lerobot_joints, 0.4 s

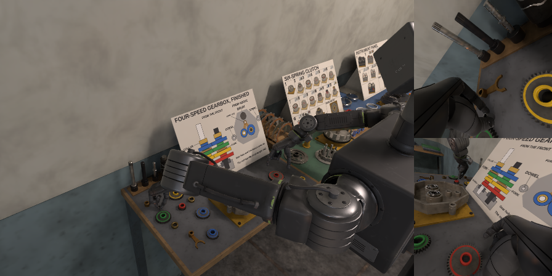R joints 51 63 -76 94 111 -40 -23, 467 -224 51, -27 33 -90, 77 64 0, 47, tips 13 -2 104, 12 80 105, 6 37 63, -8 34 55, -18 33 50. L joints 86 24 -129 71 59 -67 101, 603 257 19, -15 19 -97, -78 -62 0, 0, tips 13 -29 105, 14 -47 105, 6 -36 59, -8 -34 53, -18 -33 48. Torso joints 811. Base. Camera -58 611 825, 62 -54 -57, -64 -77 3
{"right_j1.pos": 50.9, "right_j2.pos": 63.4, "right_j3.pos": -76.2, "right_j4.pos": 94.3, "right_j5.pos": 111.1, "right_j6.pos": -40.0, "right_j7.pos": -23.4, "right_grip.pos": 59, "right_thumb_x.pos": 12.6, "right_thumb_y.pos": -1.6, "right_thumb_z.pos": 104.3, "right_index_x.pos": 12.4, "right_index_y.pos": 80.0, "right_index_z.pos": 105.5, "right_middle_x.pos": 5.6, "right_middle_y.pos": 36.9, "right_middle_z.pos": 62.7, "right_ring_x.pos": -8.2, "right_ring_y.pos": 34.0, "right_ring_z.pos": 55.2, "right_little_x.pos": -17.7, "right_little_y.pos": 33.2, "right_little_z.pos": 49.7, "left_j1.pos": 86.1, "left_j2.pos": 23.8, "left_j3.pos": -128.6, "left_j4.pos": 70.8, "left_j5.pos": 58.6, "left_j6.pos": -66.5, "left_j7.pos": 101.0, "left_grip.pos": 1, "left_thumb_x.pos": 12.8, "left_thumb_y.pos": -28.7, "left_thumb_z.pos": 104.8, "left_index_x.pos": 13.6, "left_index_y.pos": -47.2, "left_index_z.pos": 105.4, "left_middle_x.pos": 5.7, "left_middle_y.pos": -36.3, "left_middle_z.pos": 59.2, "left_ring_x.pos": -8.0, "left_ring_y.pos": -33.8, "left_ring_z.pos": 52.7, "left_little_x.pos": -18.1, "left_little_y.pos": -33.1, "left_little_z.pos": 47.7, "t1.pos": 811.4, "forward.pos": 0.0, "left.pos": 0.0, "turn_left.pos": 0.0}

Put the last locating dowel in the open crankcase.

{"right_j1.pos": 50.9, "right_j2.pos": 63.4, "right_j3.pos": -76.2, "right_j4.pos": 94.3, "right_j5.pos": 111.1, "right_j6.pos": -39.9, "right_j7.pos": -23.5, "right_grip.pos": 59, "right_thumb_x.pos": 12.5, "right_thumb_y.pos": -1.5, "right_thumb_z.pos": 104.3, "right_index_x.pos": 12.5, "right_index_y.pos": 80.2, "right_index_z.pos": 105.4, "right_middle_x.pos": 5.6, "right_middle_y.pos": 36.9, "right_middle_z.pos": 61.9, "right_ring_x.pos": -8.2, "right_ring_y.pos": 34.2, "right_ring_z.pos": 54.8, "right_little_x.pos": -17.5, "right_little_y.pos": 33.2, "right_little_z.pos": 49.9, "left_j1.pos": 88.7, "left_j2.pos": 24.4, "left_j3.pos": -128.2, "left_j4.pos": 75.7, "left_j5.pos": 58.3, "left_j6.pos": -69.0, "left_j7.pos": 101.8, "left_grip.pos": 0, "left_thumb_x.pos": 13.6, "left_thumb_y.pos": -34.0, "left_thumb_z.pos": 103.4, "left_index_x.pos": 14.3, "left_index_y.pos": -42.8, "left_index_z.pos": 104.0, "left_middle_x.pos": 5.8, "left_middle_y.pos": -37.3, "left_middle_z.pos": 57.2, "left_ring_x.pos": -8.0, "left_ring_y.pos": -34.8, "left_ring_z.pos": 50.7, "left_little_x.pos": -17.2, "left_little_y.pos": -33.1, "left_little_z.pos": 46.5, "t1.pos": 811.5, "forward.pos": 0.0, "left.pos": 0.1, "turn_left.pos": 0.0}
